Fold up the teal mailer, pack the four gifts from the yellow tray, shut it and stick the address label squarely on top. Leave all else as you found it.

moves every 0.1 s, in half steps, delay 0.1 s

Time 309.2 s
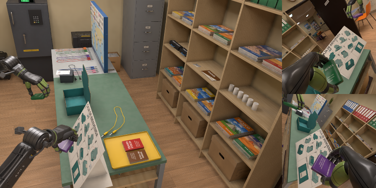C531 R431681438509597524534474591050t515512624i521576625m504576625r488577621l472572609e387671342 L371680531525597494406526520075t515496625i521406626m504406625r488410622l473410609e279676572

B513565488
B514567488
B514568487
B514568487
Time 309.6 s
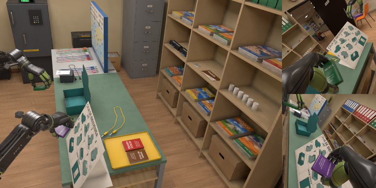C531 R422681460509597524537474589050t515512624i521576625m504576625r488577621l472572609e374671366 L365680555525597494406526524075t515497625i521406626m504406625r488410622l473410609e275676599

B514569487
B514569487
B514568487
B514567487
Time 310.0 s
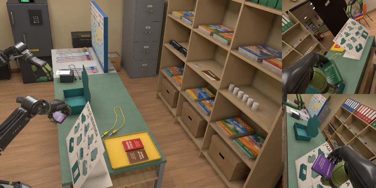C531 R412681484510597524540474588050t515512624i521576625m504576625r488577621l472572609e362671391 L360680581525597492407526528075t515497625i521406626m504406625r488410622l473410609e272676629

B513565487
B512563488
Lt501483500 B512561489
B512558489
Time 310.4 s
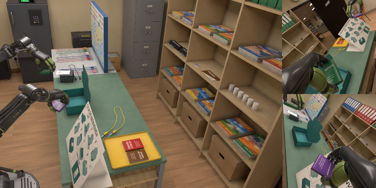C531 R406681504511597523543474586050t515512624i521576625m504576625r488577621l472572609e351671416 L357680603524597492408526531075t515497625i521406626m504406625r488410622l473410609e270676657

B511554490
B510550490
B509546491
B509542492
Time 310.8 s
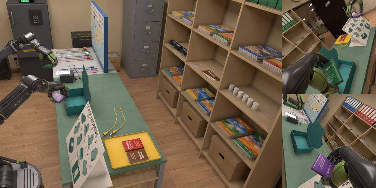C531 R399681526512597523546474585050t515512624i521576625m504576625r488577621l472572609e342671438 L354680627524597491410526534075t515497625i521406626m504406625r488410622l473410609e269676681

B508537493
Rt501522497i499488498m500493498r500497499 B506533494
B505527495
B504521496
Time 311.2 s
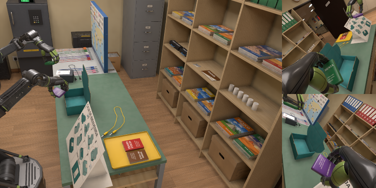C531 R396681538512597522548474584050t515512624i521576625m504576625r488577621l472572609e337671452 L353681639524597490410526535075t515497625i521406626m504406625r488410622l473410609e269676697

B503515497
B502510498
hold
hold
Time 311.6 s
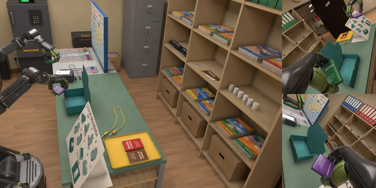C531 R395681544513597522549474583050t515512624i521576625m504576625r488576621l472572609e334671459 L352680646524597490411526536075t515497625i521406626m504406625r488410622l473410609e269676704

Li500509501r499500500
hold
hold
hold
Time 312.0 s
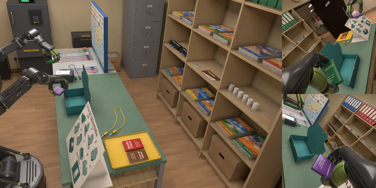C531 R395681543513597523549474583050t515512624i521576625m504576625r488576621l472572609e334671459 L352680645524597490411526536075t515497625i521406626m504406625r487410622l473410609e269676705

hold
hold
hold
R496510511498506501500 L521532489500486504500
R496524524497512504500 L546566479501470511500
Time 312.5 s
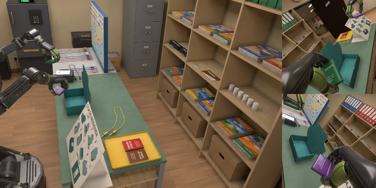C531 R395681543513597523549474583050t515512624i521576625m504576625r488576621l472572609e334671459 L352680645524597490411526536075t515497625i521406626m504406625r487410622l473410609e269676705

R499532530497514504500 L557582476500464513500
R501530529496516502500 L558580478500464513500
R496530529495516503500 L557580476502464513500
R494528528497514504500 L555578475501464511500
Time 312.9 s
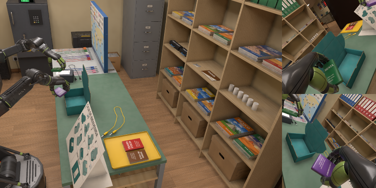C531 R395686548512597520556477579050t515512624i521576625m504576625r488576621l472572609e337671461 L362694642518598494403518517075t515497625i521406626m504406625r487410622l473410609e282679700

R494528528497514504500 L553576476501464511500
R496528529497514504500t500522497 L552576479501466511500e570520452
R497528530495514503500 L549572482501470511500e560520454
R496528529495514503500 L546568484502472508500e555524453
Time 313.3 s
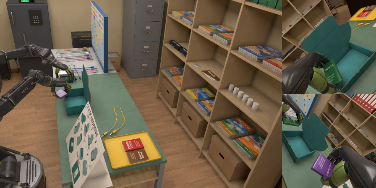C531 R395694554511598515566481572050t515512624i521576625m504576625r488576621l472572609e340671464 L376713636508600498401508488075t515497625i521406626m504406625r487410622l473410609e298684692

R496530529497516504500 L542570486502474508500e548528454
R496528529497516504500 L541572488501476506500e542528454
R496528529496514502500 L540582496500484504500
R495528531496514502500 L535592503501490502500
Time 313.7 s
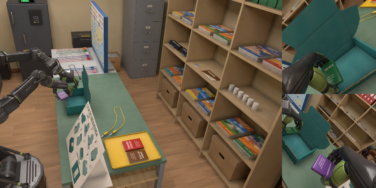C531 R395701560510599511575485565050t515512624i521576625m504576625r488576621l472572609e345671468 L386729633501600500405501469075t515497625i521406626m504406625r487410622l473410609e308690682

R495530531496514504500 L523598506
R496528529496514504500 L512594505
R498528528495516503500 L502574504
R496526527496514502500e526494534 L496548502e497520495
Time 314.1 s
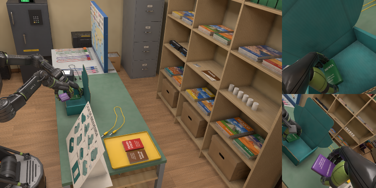C531 R395708566508599507582489557050t515512624i521576625m504576625r488576621l472572609e351671475 L392750634500600500406500465075t515497625i521406626m504406625r487410622l473410609e310700676

R496516518498508501500 L496522502
L498504501500500500500
Rt499522497
L498500501
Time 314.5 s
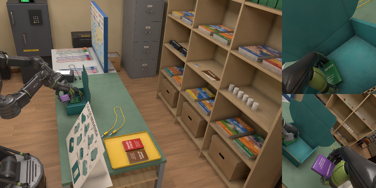C531 R394712570508600504585491551050t515512624i521576625m504576625r488576621l472572609e354670479 L392756634500600500406501465075t515497625i521407626m504407625r487410622l473410609e310702676

Lt500487500i500507501m500506500r501500500
Lt500496500i500502500m500502500r501500500l500499500
Lt500501500i500499500m500499500r500499500
Lt500503500i500497500m500496500r499496500l500497499
Lt500504500m500494500r499494500l500495498
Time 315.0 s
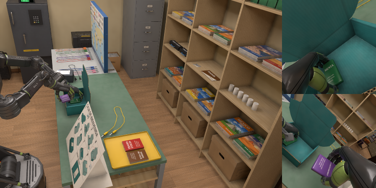C531 R394712570508600504585491551050t514511624i521576625m504576625r488576621l472572609e354670479 L392756634500600501406501465077t515498625i521406626m504407625r487410622l473410609e310702676

Lt500507500i500495500m500491500r500490500l499490496
Lt500506500i500493499m500491500r501492500
Lt500504499m500493500
L496496502m500495500
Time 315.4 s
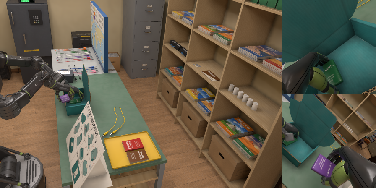C531 R394712570508600504585491551050t514511624i521576625m504576625r488576621l472572609e354670479 L392757634500600501406501465089t515505625i521401626m504400625r487402622l473403606e310702676

L496478502i500501500
L498452501t500501500m500500501
L493422499t500501500m500503500
L485402496m500504500e503454514
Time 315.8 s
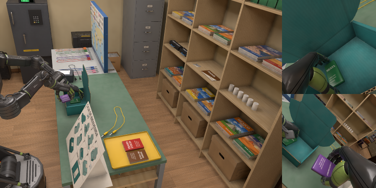C531 R394712570508600504585491551050t514511624i521576625m504576625r488576621l472572609e354670479 L392752634500600500406500465094t515507624i521402626m504394625r487399622l472401605e310701676

L471394496499506498500e496448522
L457398499498512496500e484452530
L451410509500516496500
R497500508500502500500 L447422515499522494500
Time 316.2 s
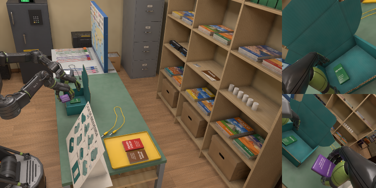C531 R394712570508600505585491551050t514511624i521576625m504576625r488576621l472572609e354670479 L386731633502600500405502469092t515507624i521403627m504398625r487399622l472400605e308691682

R497516544499506503500 L446428518498526492500
R497532584498510505500 L445430521500528491500
R499540606496512506500 L443428524499532489500
R499542606496512504500e546506615 L439426526499534489500
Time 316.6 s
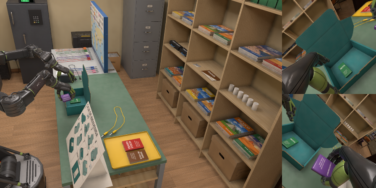C531 R394716578506600504588493548050t514511624i521576625m504576625r488576621l472572609e360670488 L375715636508600499401508486092t515507624i521403627m504398625r487399622l472400605e298685691

R498540599497512504500e535508610 L435422526499536489500r500499500
R496540591499510503500e525516604 L432418525498536487500
R500544580499510503500e516520595 L434418524498536487500
R507552568499508503500t501522497 L436420523498536487500e418482528
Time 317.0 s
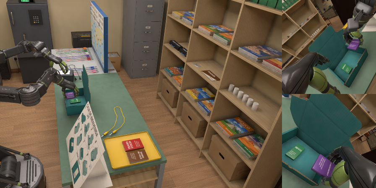C531 R394725600502600501592498540050t514511624i521576625m504576625r488576621l472572609e368672512 L362699642516599496402517512091t515507624i521403627m504398625r487398622l472400605e281680701

R518570549499506503500 L436420523499538489500
R524590530 L442422522499534489500
R520604513 L464454513499522494500
R514600502 L487482502
